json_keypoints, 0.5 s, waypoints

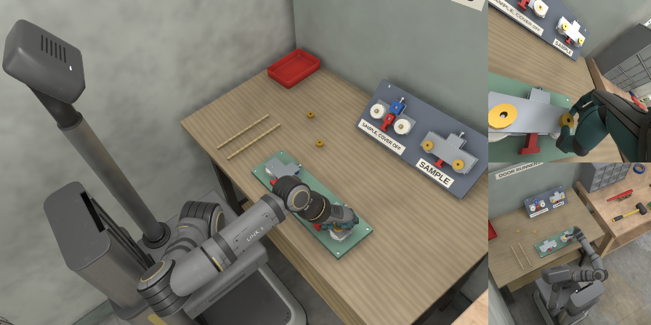R 314 -237 45, -1 2 -100, 80 -60 -2, 10, tips 13 23 90, 14 54 92, 5 38 53. Base. Camera -17 -550 891, 25 58 -77, 80 -57 -17
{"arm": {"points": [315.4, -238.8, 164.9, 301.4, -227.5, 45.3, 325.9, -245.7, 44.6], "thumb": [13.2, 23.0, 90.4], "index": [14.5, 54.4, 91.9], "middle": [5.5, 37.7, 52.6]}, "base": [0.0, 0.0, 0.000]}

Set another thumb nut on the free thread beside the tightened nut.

{"arm": {"points": [310.8, -235.6, 163.6, 313.8, -224.4, 43.7, 309.0, -243.9, 43.4], "thumb": [14.1, 28.9, 88.1], "index": [15.8, 45.2, 88.1], "middle": [5.5, 37.8, 52.5]}, "base": [0.0, -0.1, 0.000]}
